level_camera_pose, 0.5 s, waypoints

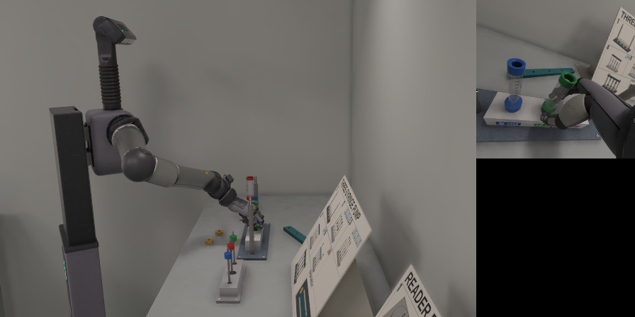R 28 545 1493, 24 91 34, 84 -1 -55, 30, tips 12 18 104, 20 61 106, 5 60 105, -8 34 54. Base. Camera 604, -1 21 98, 100 4 0
R507636623524591534584499445030t500500500i500500500m500500500r500500500 B500500500

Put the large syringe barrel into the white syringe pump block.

R507624624522591534583500445031i500500499r500500501
